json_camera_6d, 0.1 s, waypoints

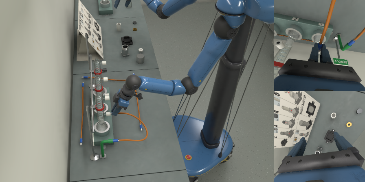R -113 -622 2252, -39 62 68, 72 -26 64, 94. L -117 110 1632, -45 68 58, 13 69 -71, 13. Base. Camera 2213, 1 -72 -70
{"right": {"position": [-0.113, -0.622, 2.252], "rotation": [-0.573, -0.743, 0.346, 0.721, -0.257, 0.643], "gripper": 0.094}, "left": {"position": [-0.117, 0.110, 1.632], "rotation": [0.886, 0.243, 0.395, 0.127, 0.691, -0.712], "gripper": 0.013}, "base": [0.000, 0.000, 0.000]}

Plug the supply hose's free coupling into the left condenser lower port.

{"right": {"position": [-0.117, -0.621, 2.252], "rotation": [-0.574, -0.742, 0.347, 0.722, -0.259, 0.642], "gripper": 0.094}, "left": {"position": [-0.123, 0.110, 1.630], "rotation": [0.882, 0.246, 0.402, 0.129, 0.693, -0.709], "gripper": 0.000}, "base": [0.000, 0.000, 0.000]}
